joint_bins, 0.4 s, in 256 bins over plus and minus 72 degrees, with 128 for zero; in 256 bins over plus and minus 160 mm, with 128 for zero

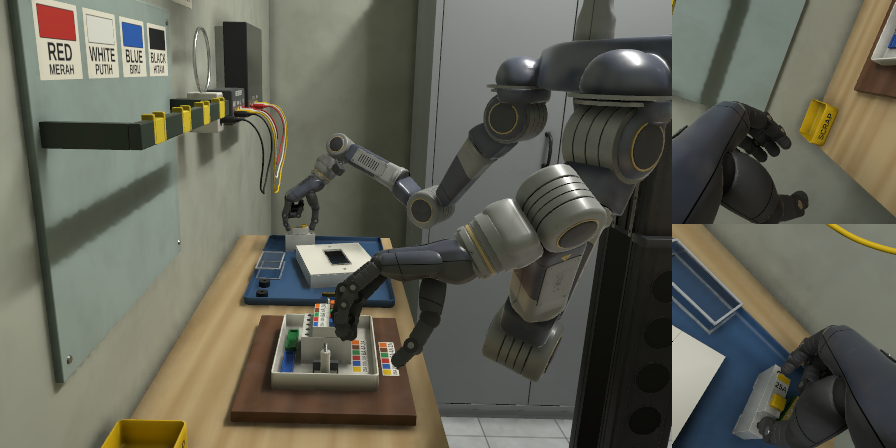R joints 45 44 -5 64 32 -83 -47, 545 -490 73, 0 0 -100, 98 18 0, 31, tips 15 15 124, 15 79 125, 7 44 74, -10 40 66, -22 39 60. L joints 27 26 33 118 39 -106 -73, 415 422 198, 42 27 -86, -84 48 -26, 46, tips 15 -16 124, 21 -77 125, 4 -78 125, -12 -78 122, -27 -80 109. Torso joints 595. Base. Camera 468 980 483, -1 -96 -26, -100 1 2

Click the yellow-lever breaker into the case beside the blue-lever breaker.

128 127 128 127 128 129 128 69 127 128 128 128 126 128 128 128 128 128 128 128 128 128 128 128 128 128 128 128 128 128 123 128 128 128 128 128 128 128 128 128 128 128 128 128 128 128 128 128 128 128
